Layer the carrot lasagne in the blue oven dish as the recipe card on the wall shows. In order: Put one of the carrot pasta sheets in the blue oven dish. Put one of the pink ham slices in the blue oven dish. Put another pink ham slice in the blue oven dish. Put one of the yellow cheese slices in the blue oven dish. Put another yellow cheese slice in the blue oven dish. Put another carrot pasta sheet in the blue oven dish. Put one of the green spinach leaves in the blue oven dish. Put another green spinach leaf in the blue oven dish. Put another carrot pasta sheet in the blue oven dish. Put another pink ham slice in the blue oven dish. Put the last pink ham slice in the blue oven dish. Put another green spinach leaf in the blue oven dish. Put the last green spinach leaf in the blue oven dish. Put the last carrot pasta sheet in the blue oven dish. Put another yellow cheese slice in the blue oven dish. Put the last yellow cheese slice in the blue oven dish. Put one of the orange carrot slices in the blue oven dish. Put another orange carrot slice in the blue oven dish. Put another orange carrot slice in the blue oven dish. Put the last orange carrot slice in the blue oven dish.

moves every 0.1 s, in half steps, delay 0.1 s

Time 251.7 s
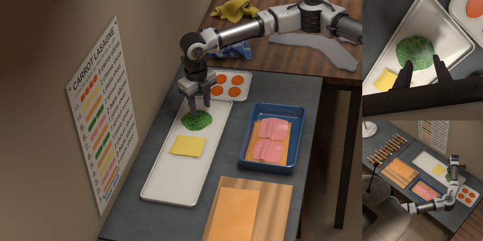C540 R490783600500600500581500558050e577718618

R491542493
R498532498
R500518498
hold
hold
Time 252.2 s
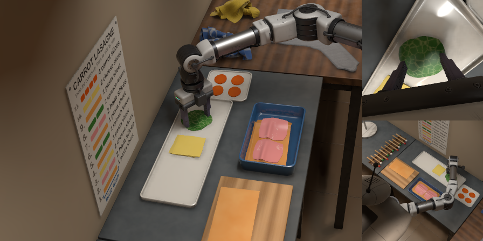C540 R488790598499600500583501556069e575722616

hold
R502508500500500498540
R502508500500500498540
R502508500500500498540
R502508498500500500534
hold
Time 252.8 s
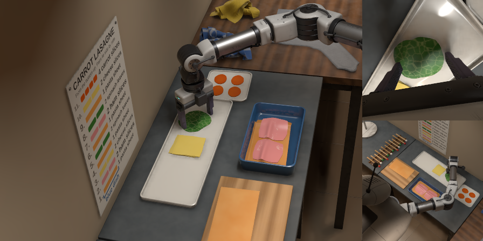C540 R488790598499600499583501556098e575722616

hold
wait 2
R500494500
R500484500500498498460
R500484500500500498460
R502492502500500500460
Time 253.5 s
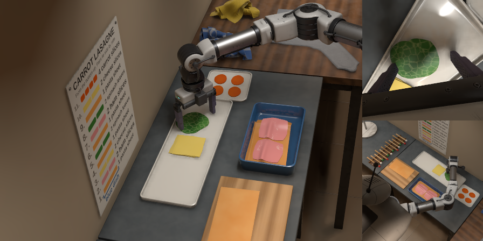C540 R488789598498600499583502556110e575722616

hold
R500500500500500500472
hold
hold
hold
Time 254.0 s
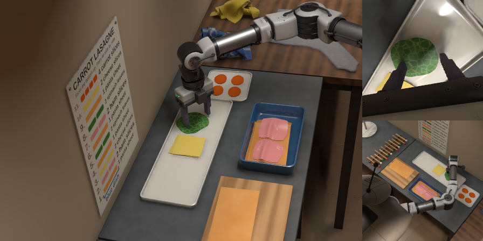C540 R488788598499600499583502556070e575721617

R498500500
R487502491
R476506483
R480514484
R493520493
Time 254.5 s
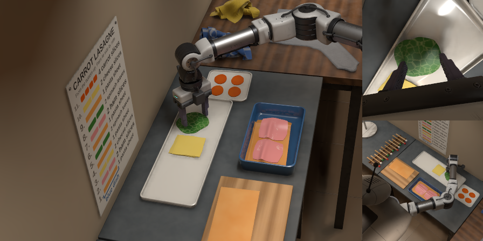C540 R485789596499600499583502556068e573721615

hold
R502508500
hold
hold
R507508505
R513508509500500500521
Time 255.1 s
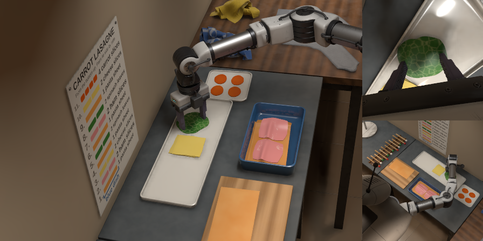C540 R484790596499600499583502556068e572722613

R518508512
R520508514500500500540
R520508514500500500533
R517506510
R511506507500500498500
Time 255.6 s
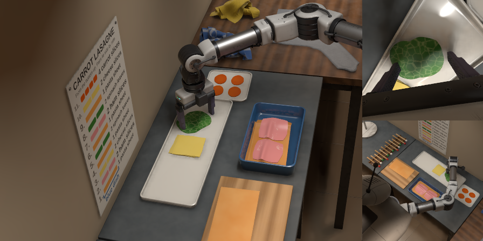C540 R488791598498600499583502556106e576722617

hold
R502506502
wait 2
R502496502
R502486502500500500460
R500486500500500500460
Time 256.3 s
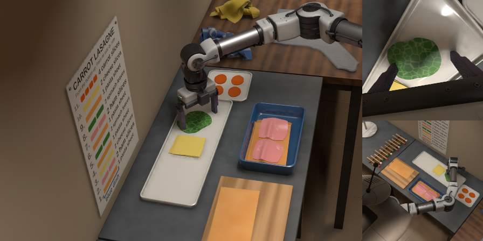C540 R489790599498600499583502556110e577722618

R500492500500500500460
hold
hold
R502500500500500500469
hold
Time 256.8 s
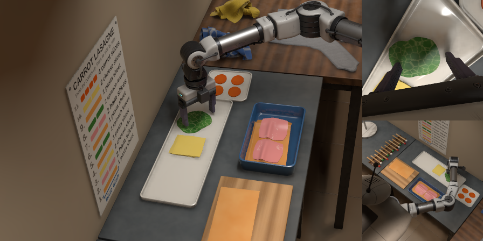C540 R489789599498600499583503556084e577721618

hold
R498502500
R489502493
R480506486
R482512488
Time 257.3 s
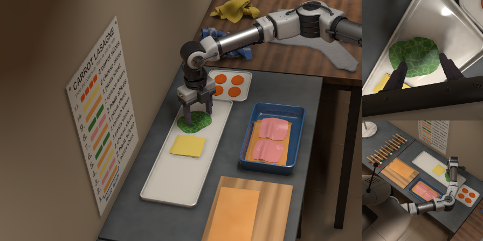C540 R489789599498600499583503556068e577721618

R494518497
R500514500
hold
hold
R509508505498500500518
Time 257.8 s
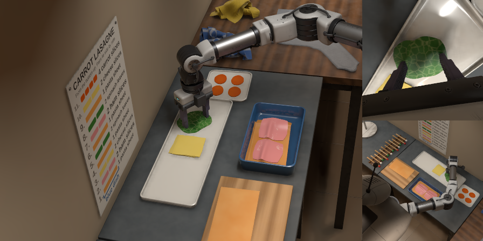C540 R487791597498600499583502556068e575722616

R515508510498500500537
R520508514
R520508514500500500500
R513508509
hold
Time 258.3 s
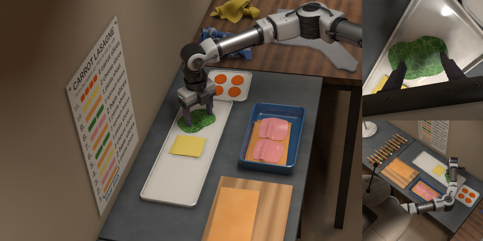C540 R490791599498600499583503556079e578722618

hold
hold
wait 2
R502492502
R502476502500500500460
R505464505500500500460
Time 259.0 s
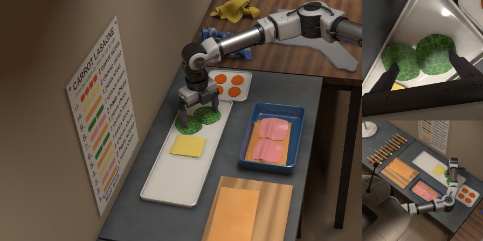C540 R490790600498600499583502556105e578722619

R511462509500500500460
R518468516
R524476519
R529482521500500500460
R527486521500500500460
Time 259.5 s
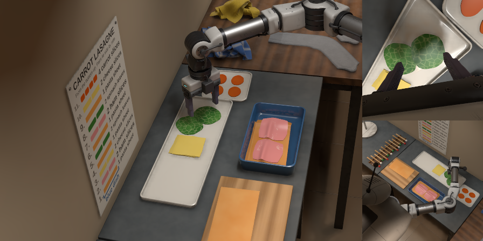C540 R494782603498600499583502556076e582717622

R518492514500500498469
hold
hold
hold
R500518500500498500500
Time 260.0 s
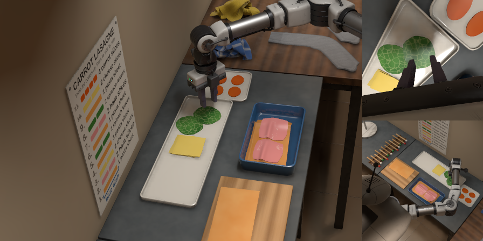C540 R498780605499600499583502556031e586716624

R500536498
R500548498500496500500
R500544498
R502534500e500526498
R502524500
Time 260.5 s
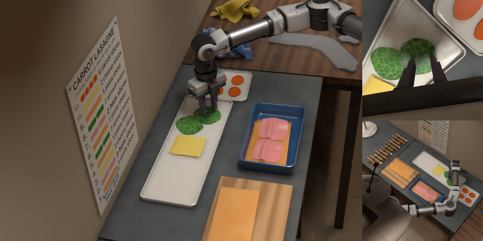C540 R498788605499600499582502558031e585720623

R500512502
hold
hold
R500508500500500500490
R500508500500500500490
R500508502500500500490
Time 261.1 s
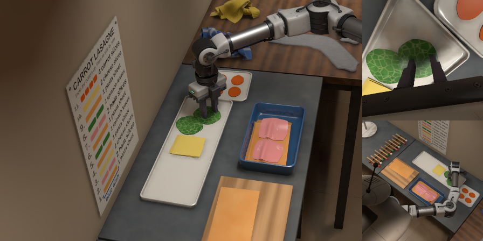C540 R498791605498600499582502558031e586723623

R500508502500500500490
R500508500500500500490
R500508500500500500490
R500508500500500498490
R500508500500500498494
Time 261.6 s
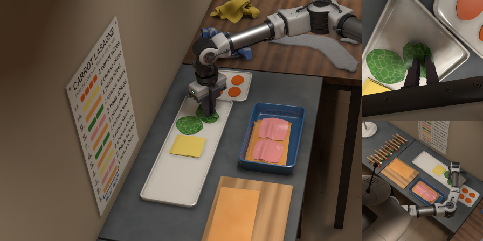C540 R498791605498600499582502558012e586723623

R500508500500500500495
hold
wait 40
R500506500
R500500500
R500498500
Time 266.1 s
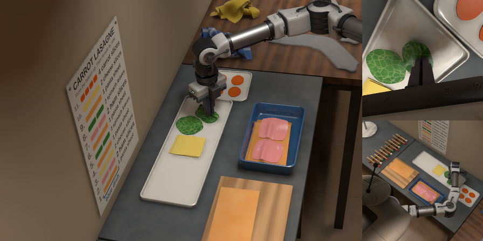C540 R498791605498600499582502558003e586723623

hold
hold
hold
R500476500
R500450500500502500500
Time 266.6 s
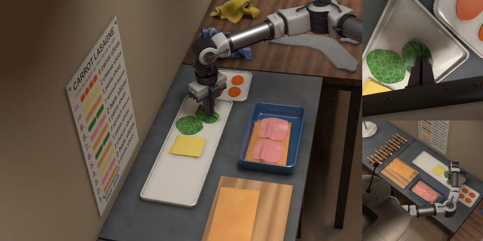C540 R498790605498600499582502558003e586722623

R505424493500510500500
R512416482500520500500
R526428465500530500500
R538448447500534500500
R549472434500536500500
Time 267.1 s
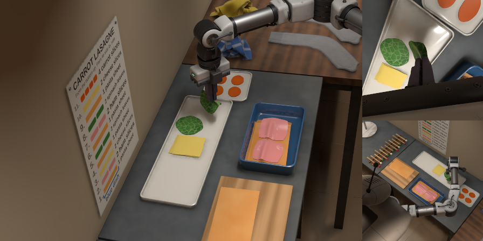C540 R503771598498600499591502541003e589712626

R554488427500536500500
R556498425500536500500
R556500425500536500500
R557500423500536500500
R557500423500536500500
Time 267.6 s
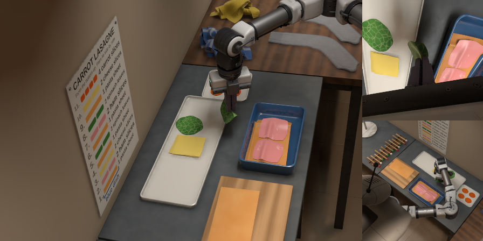C540 R517770579498600500599502511003e593710628

R557500423500536500500
R556502425500538500500
R554508427500536500500e485508492
R549516434500532500500
R538518447500526500500
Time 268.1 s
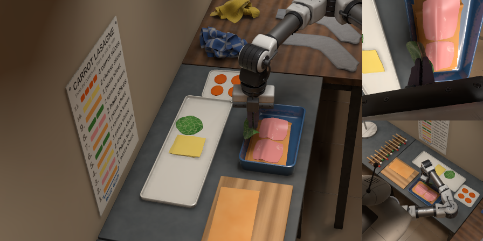C540 R530771561498600501598502482003e592710627

R526516465500518500500
R514510482500510500500
hold
hold
hold
hold
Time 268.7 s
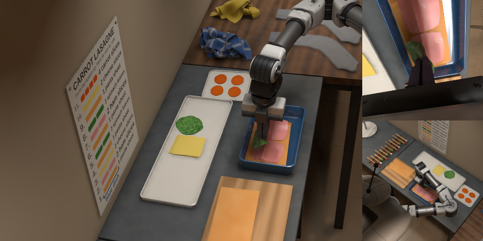C540 R535774555498600501596502471003e589712626

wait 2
R504512498
R510522497
R525524491
R539518489
R545520487
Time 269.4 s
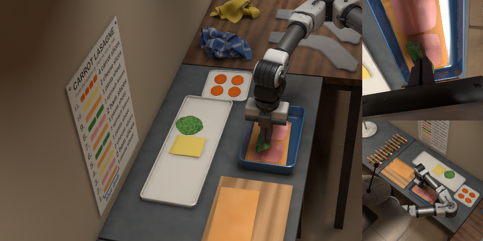C540 R540778553498600501596502471003e590714626

R537522490
R515524494
R494524503
R483522506
R481522506
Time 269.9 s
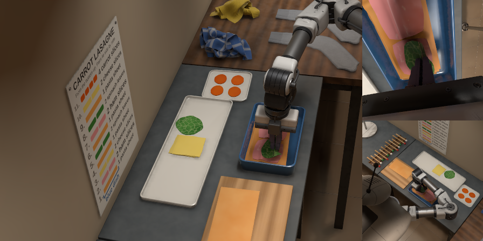C540 R543783552498600501596502471003e591716627

R488522501
R498524500500500500532
R504516500
R502506500
hold
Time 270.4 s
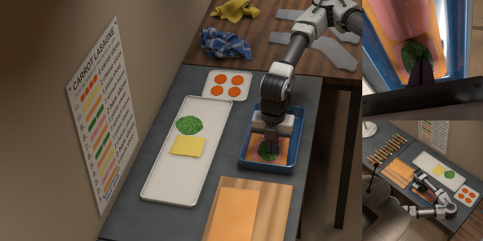C540 R541788553498600501596502471003e590718626

R502504500500500500500
hold
hold
hold
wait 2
R500474500500496500500
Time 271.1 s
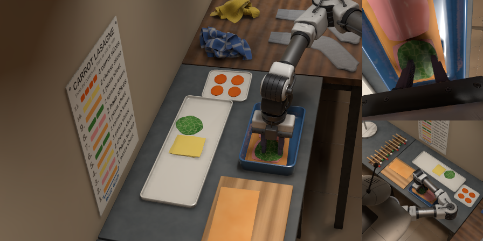C540 R541788552498600501596502471035e591718626

R496446502500492500496e504478503
R483436512500486500500
R467448524500482498500
R440470541500476498500
R420488556500470498500
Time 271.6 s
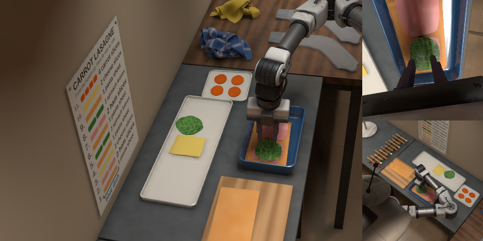C540 R537776556498600500598502482031e591713627

R411498563500466500500
R409500565500466500500
R407500565500466500500
R407502565500466500500e470512483
R409502565500466500500
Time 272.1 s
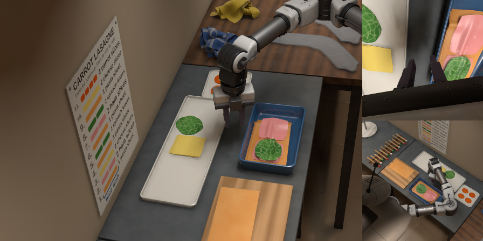C540 R511775574498600500599502514031e586712624

R409502563500466500500
R407500563500466500500
R409502563500466500500
R422502556500470500500
R437502544500476500500
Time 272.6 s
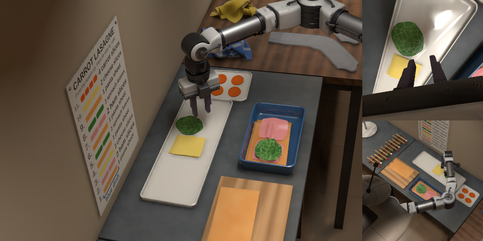C540 R490775590499600499592502540031e577713618

R463500525
R487500510500496502500
hold
hold
R500528500500502500500
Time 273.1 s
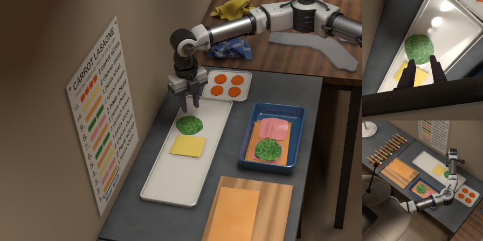C540 R484775594498600499588502547031e572714614

R500554500500506500500
R500568500500506500500
R502562500502506500500
R502550500
R502536500
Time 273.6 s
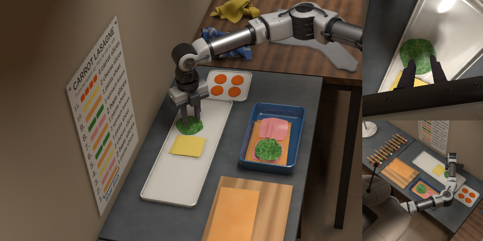C540 R484788594498600499590502543031e571719613

R500520500
hold
hold
R500508500500500500490
R500508500500500500490
R500508500500500498490
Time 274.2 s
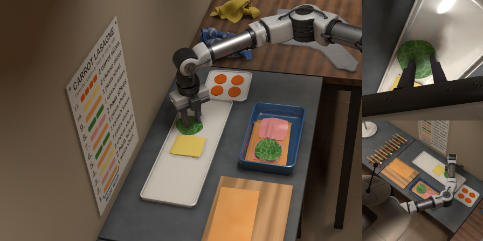C540 R484791594498600499590502543030e571721613

hold
R500508500500500500490
R502508500500500500490
R502508500500500500490
hold
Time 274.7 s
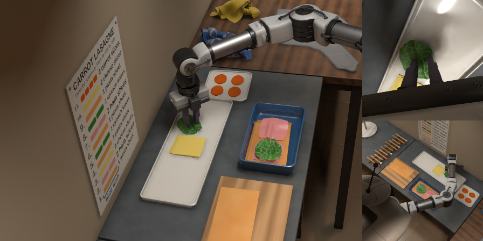C540 R484791594498600499590503543021e571721613

hold
R500508500500500498494
R500508500500500498494
R500508500500500500494
hold
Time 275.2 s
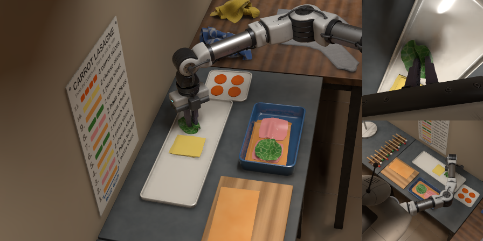C540 R484791594498600499590502543011e571721613

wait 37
R500506502
R500502502
R500498500
hold
hold
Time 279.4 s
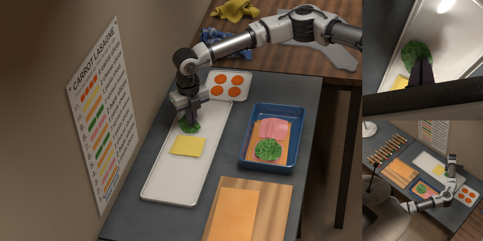C540 R484790594498600499590502543003e571721613

hold
R500474502
R502446500500502500500
R512420497500510500500
R525414493500520500500
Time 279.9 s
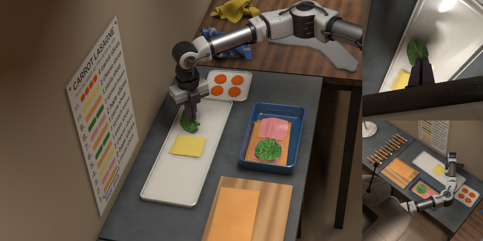C540 R484783594498600499591502542003e572718614

R549428486500528500500
R574452481500532500500
R592476475500532500500e568488546
R601492472500534500500e574498546
R605500471500536500500e571498540
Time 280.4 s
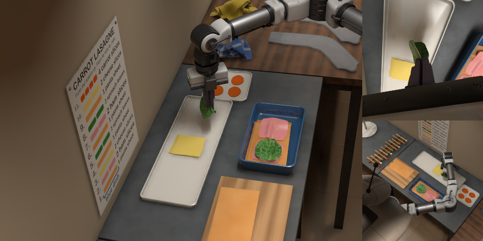C540 R501770589497600500598503518003e583710622

R605500471500536500500e571500536
R605498471500536500500e568494530
R605502469500534500500e570496528
R599508472500532498500e565500524
R590512475500530498500
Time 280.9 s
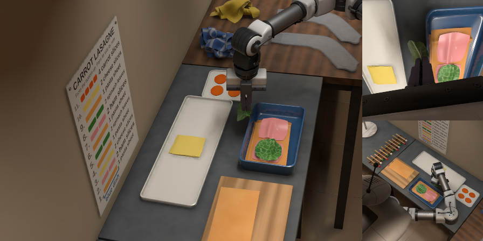C540 R528770581497600501599503487003e601709631

R570516480500524498500
R549518486500518500500
R523512493
hold
hold
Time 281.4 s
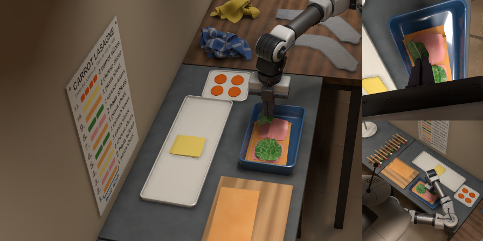C540 R542774577498600501596503471003e611710634

R500500500
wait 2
R504512498
R509522495
R525524491
R539520487
R545518487
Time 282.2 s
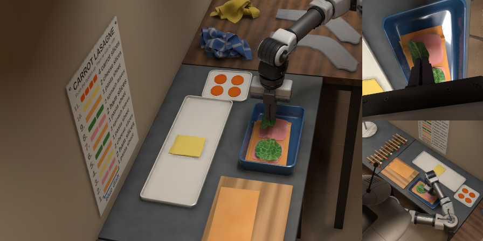C540 R544777576498600501596502471003e612711634

R537522490
R516524496
R494526501
R483522506
R481520506
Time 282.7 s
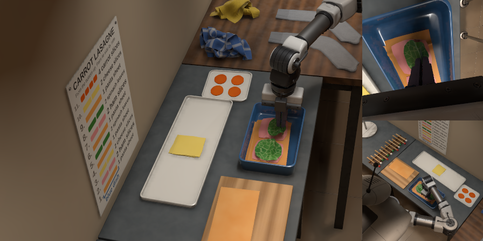C540 R550783574498600501596502471003e615714635

R488524503
R498528500500500500532
R502520500
hold
hold
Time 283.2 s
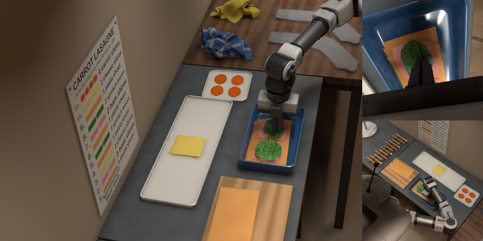C540 R548788575498600501596502471003e614716634

R502504500
hold
hold
hold
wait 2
R500478500500496500500
